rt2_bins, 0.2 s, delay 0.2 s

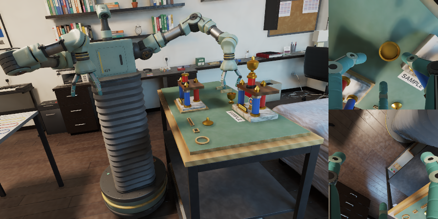R 355 -146 233, 0 0 -100, 0 100 0, 142, tips 0 -82 147, 71 41 147, -71 41 147. L 401 618 135, -1 0 -100, 60 80 0, 73, tips 0 46 147, 38 -22 146, -38 -22 147. Base. Camera 1349 -89 463, -89 27 -37, 33 94 -10

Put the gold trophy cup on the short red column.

0 128 128 128 128 128 128 0 128 128 128 128 128 128 128 128 128 128 128 128 128 128 128 119 128 128 128 128 128 128 128 128 128 128 128 128
